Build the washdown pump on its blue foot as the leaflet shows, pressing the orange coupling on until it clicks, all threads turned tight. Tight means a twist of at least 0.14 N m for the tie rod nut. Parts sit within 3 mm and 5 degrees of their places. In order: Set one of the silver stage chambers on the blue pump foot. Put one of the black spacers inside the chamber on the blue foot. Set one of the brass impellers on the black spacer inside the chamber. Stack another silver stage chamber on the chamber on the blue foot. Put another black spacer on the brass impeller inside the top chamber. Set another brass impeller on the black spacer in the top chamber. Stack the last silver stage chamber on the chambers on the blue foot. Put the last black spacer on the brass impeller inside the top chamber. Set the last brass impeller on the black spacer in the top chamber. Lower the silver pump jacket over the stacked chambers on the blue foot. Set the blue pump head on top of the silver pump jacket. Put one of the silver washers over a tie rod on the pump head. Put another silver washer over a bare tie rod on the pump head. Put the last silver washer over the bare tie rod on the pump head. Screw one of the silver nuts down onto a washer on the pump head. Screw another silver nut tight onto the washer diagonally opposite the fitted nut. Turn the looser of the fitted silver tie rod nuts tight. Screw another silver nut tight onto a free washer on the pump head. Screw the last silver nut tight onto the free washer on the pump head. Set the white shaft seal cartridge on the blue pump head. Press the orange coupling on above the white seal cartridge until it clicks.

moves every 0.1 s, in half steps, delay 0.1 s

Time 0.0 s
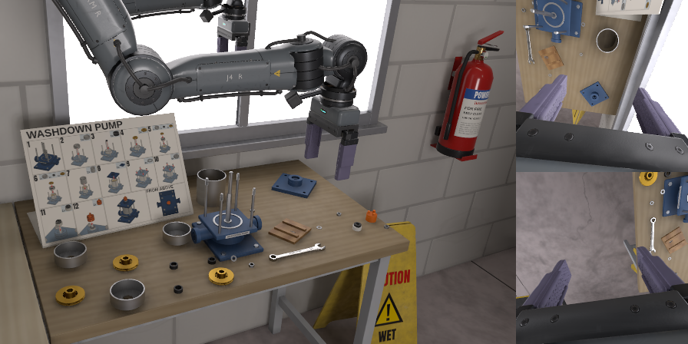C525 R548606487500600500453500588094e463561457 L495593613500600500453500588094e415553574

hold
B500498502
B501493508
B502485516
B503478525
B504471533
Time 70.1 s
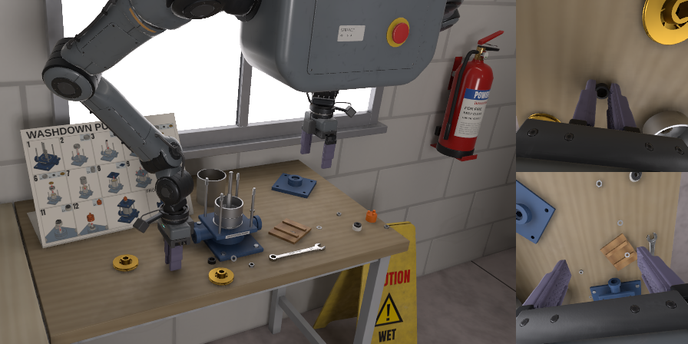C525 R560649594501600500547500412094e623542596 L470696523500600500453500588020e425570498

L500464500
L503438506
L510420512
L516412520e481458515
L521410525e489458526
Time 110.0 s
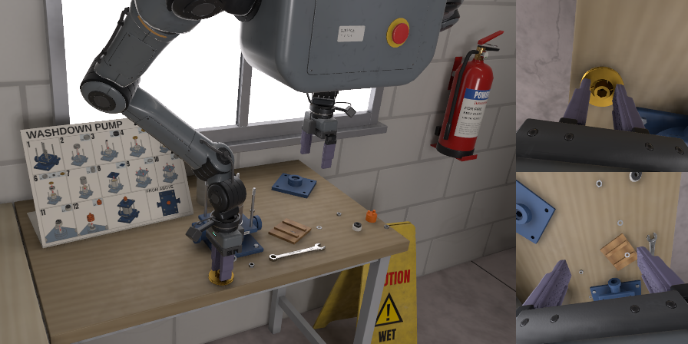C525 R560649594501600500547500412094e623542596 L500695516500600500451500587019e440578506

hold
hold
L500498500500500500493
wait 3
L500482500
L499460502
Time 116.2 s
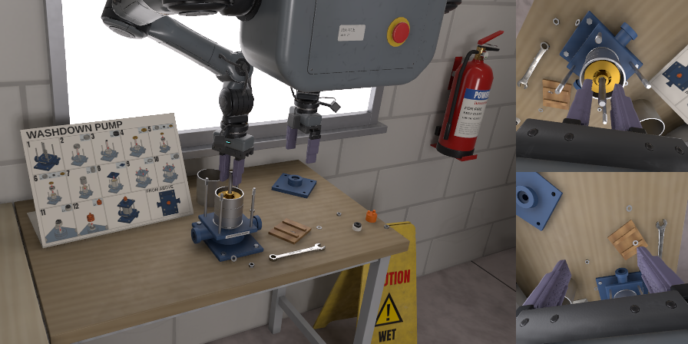C525 R544646598501600500547500412094e606543600 L501649559500600500415500553028e441542532

R397480527 L448452474500512500500
R398482525 L429486464500522500500
R400482526 L418506458498524499500
R399482528 L415512459498522499500e437482448
R399482528 L413516458500522500500
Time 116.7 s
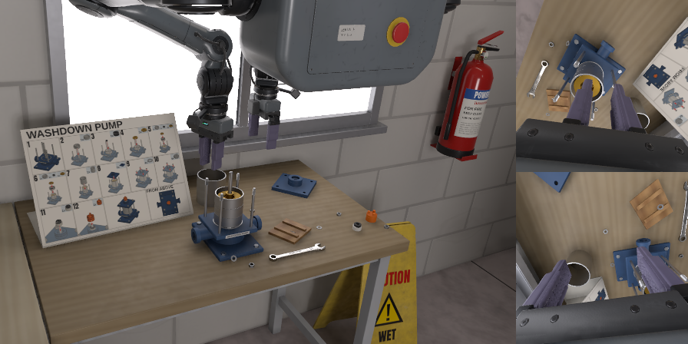C525 R516641605501600500547499412094e579543601 L483641551500600500424500565028e424535521

R398482525 L413514458500522500500
R403486525 L414514457500520500500
R411492523 L415514459500520500500e451484435
R436500518 L415514459500520500500e456484433
R461506513 L417514460500520500500e460498426
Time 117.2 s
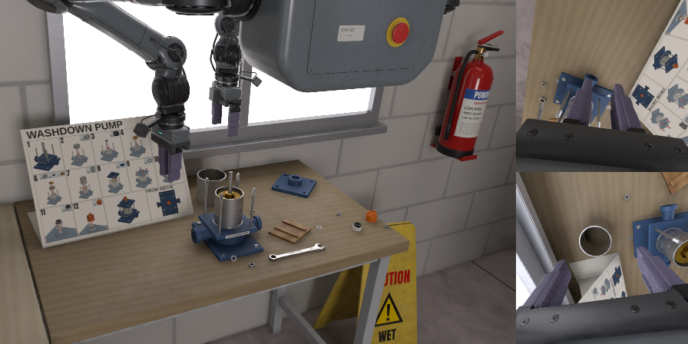C525 R490637611501600500547499412094e553541592 L460645540500600500438500579028e410531503

R485506508 L421514460500520500500e462506418
L429512462500518500500e471504428
L448508474500514500500e480504444
L467506485500510500500e488510459
L483504493e494510477
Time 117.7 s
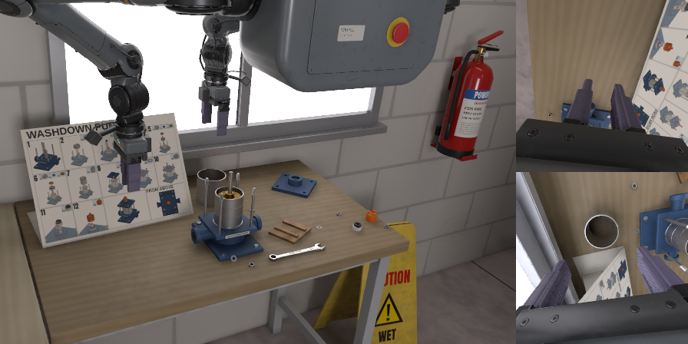C525 R486638613501600500547500412094e550542590 L442648530501600500452500588028e403533485

R500500500
hold
R500502500 L500500500
hold
R500508500e503504504 L500508500e500506500
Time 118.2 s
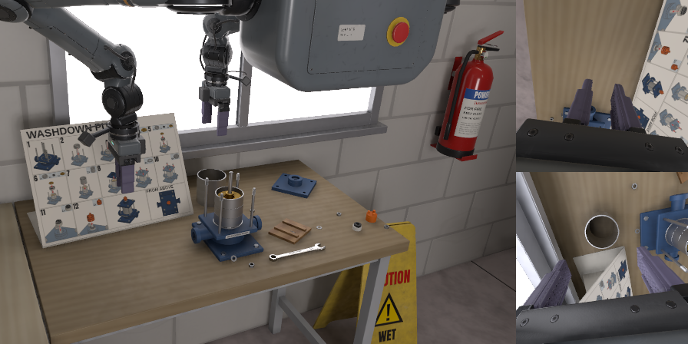C525 R487638613501600500547500412094e550542590 L440648530501600500453500588028e402533484

R500520500e503516504 L500520500e499520502
R500534500e504532502 L501534498e500536500
R500546500e502546501 L500546500e500546500
R500556500e501552498 L500554500e502552501
R500558500e499552497 L500558500e502554501
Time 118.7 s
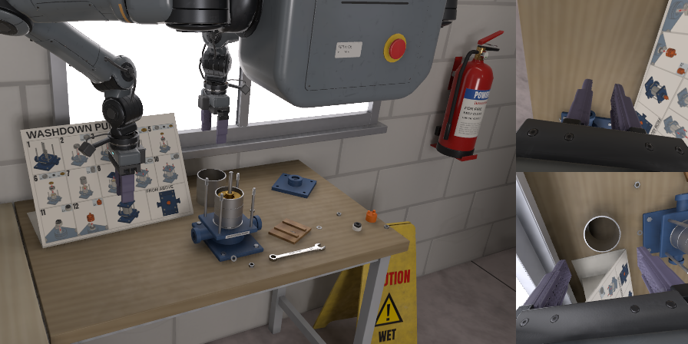C525 R486647613500600500547500412094e549551590 L440657530500600500453500588028e402544485

R500552500e501548498 L500552500e502550501
R500546500e502546501 L500546500e500546500
R500544500e502544501 L500544500e500544500
R500544500e502544501 L500544500e500544500
R498542499e502544501 L500542500e500544500
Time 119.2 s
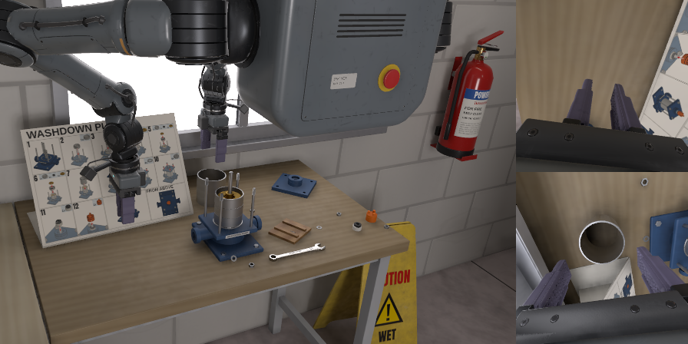C525 R487661613501600500547500412094e549564590 L440671530500600500453500588028e403557485

R499536502e504540502 L500536500e498540499
R500526500e506532506 L500526500e499532497
Re504516502 L500512500
hold
R499502502
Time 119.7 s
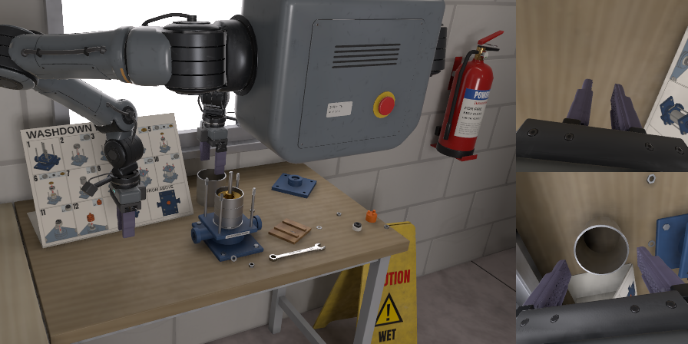C525 R487668613501600500547500412094e550571591 L440678530501600500453500588028e402563484

hold
hold
R502512501499500502500 L500482500
R502522501 L500458500
R503528499 L500434500
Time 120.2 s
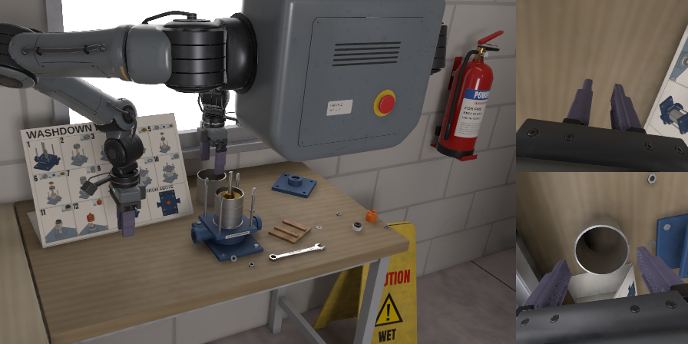C525 R487670613500600500547500412094e550572590 L440675530501600500453500588028e402561483

R500528500 L500416500
R500528500 L499406502
R498526499 L500410500499500502500
R500524500 L501432498
R500522500 L502456501e498472495
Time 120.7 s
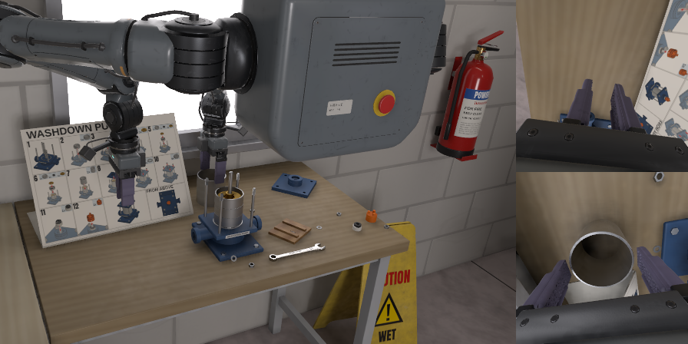C525 R487677613500600500547500412094e547577587 L440652530500600500453500588028e400550477

R500512500 L502480501500500500500
hold
hold
R500500500500502500486
hold
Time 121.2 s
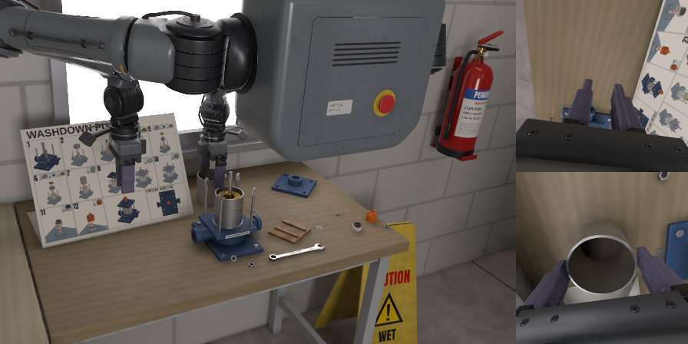C525 R487680613500600500547500412094e547578586 L440648530500600500453500588028e400548477

hold
L500500500
hold
hold
hold
R502500501500500500490
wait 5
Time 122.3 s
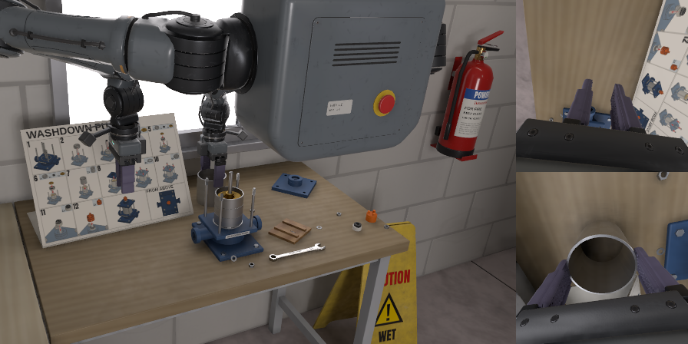C525 R487680613500600500546500411086e547578586 L440648530500600500453500588028e400548477

R500498500 L500496500
R500488500e504482502 L500486500e499488502
R500470500e504468505 L500472500e500472500
R496454503e506460506 L499460502e500464500
R496454503e506460506 L499460502e498466499
R500464500e504468502 L499470502e500472500
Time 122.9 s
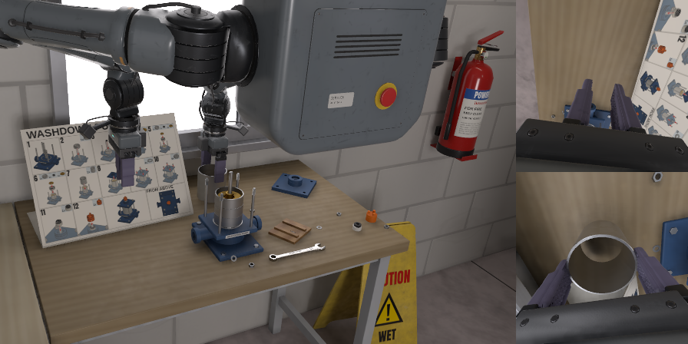C525 R487673613500600500546500411086e548570588 L440641530500600500453499588028e400541477

R500466500e504468500 L500470500e499472502
R500468500e502468501 L500470500e500470500
R499470502e501470498 L499472502e499472502
R500468500e503468499 L500470500e500468500
R500468500e501466498 L500470500e499470502
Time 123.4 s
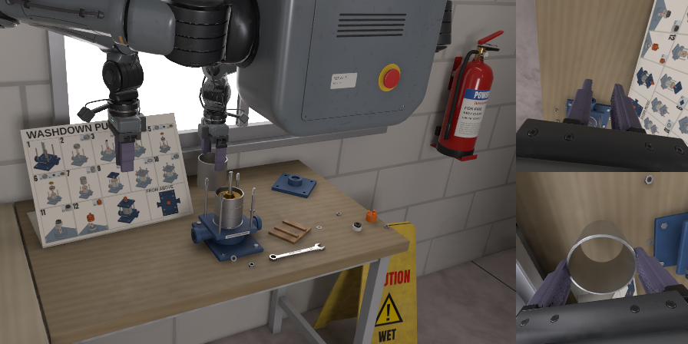C525 R487664613500600500546500411086e548562588 L440633530500600500453500588028e400533477

R499464502e501464498 L499468502e499468502
R500460500e504462502 L500464500e500462500
R498464499e504464502 L500466500e499466502
R499468502e501468498 L500470500e499472502
R499466502e501466498 L500468500e500468500
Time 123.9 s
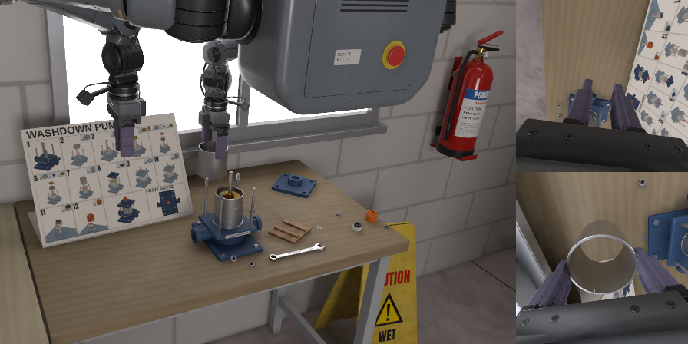C525 R487655613500600500546500411086e548553588 L440624530500600500453500588028e400524477

R499466502e503466499 L499468502e499468502
R500476500e499472497 L499478502e501472503
R500490500e498486495 Le500486504
Re497496494
hold
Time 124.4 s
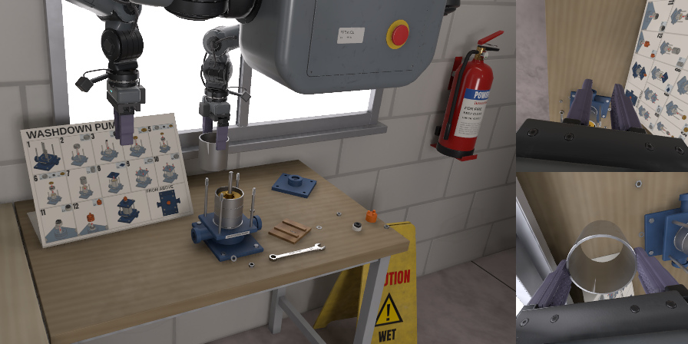C525 R487650613500600500546500411086e547547587 L440618530500600500453500588028e400518477

hold
hold
R502480496
R504464488
R508452468
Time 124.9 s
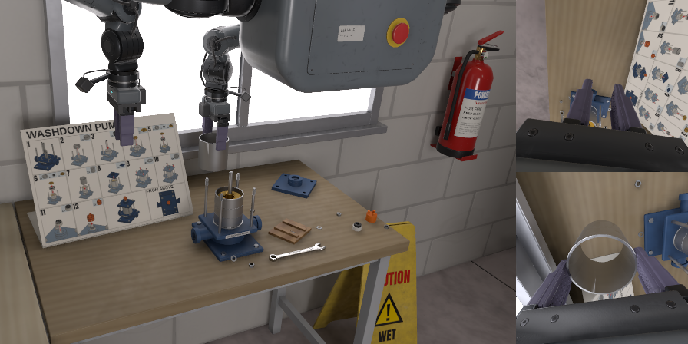C525 R487647612500600500547500411086e549545589 L440619530500600500453500588028e400518477

R516448445
R520446429
R521448423499498502500e538472527
R521450418e526454523
R522454416e509446516
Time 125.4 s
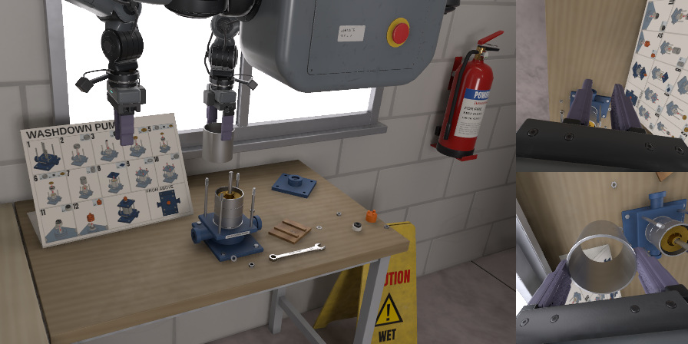C525 R492634595499600500547501412086e561538597 L440618530500600500453500588028e400518477

R522456416e503448511
R523456415e493448505
R523458415e490452502
R523466415e481454497
R523488419e472468492
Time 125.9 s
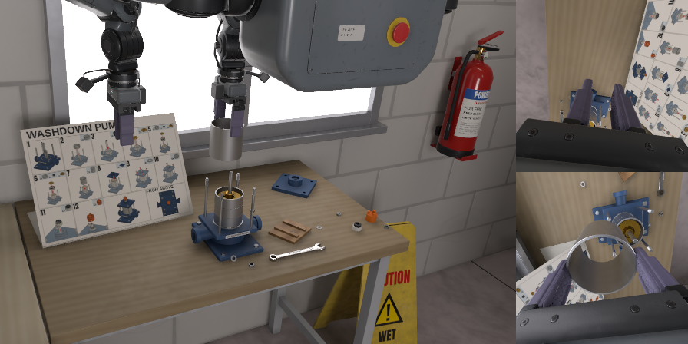C525 R497623574499600500547501412086e561526598 L440618530500600500453500588028e400518477

R519510431e478498490
R511522458e484518492
R504526484e489516494
R501516498
hold
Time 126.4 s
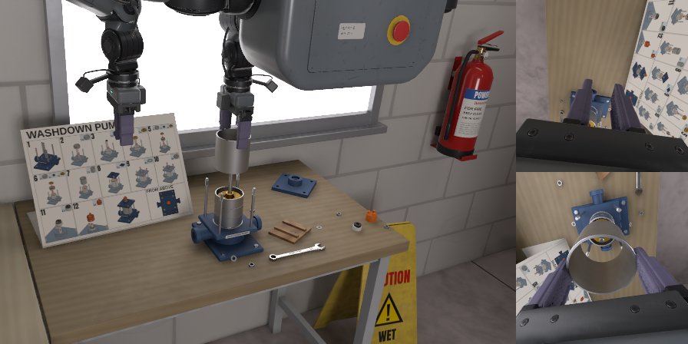C525 R501627559499600500547500412086e556526597 L440619530500600500453500588028e400518477

hold
R499498502
hold
hold
R499510502
R499526502
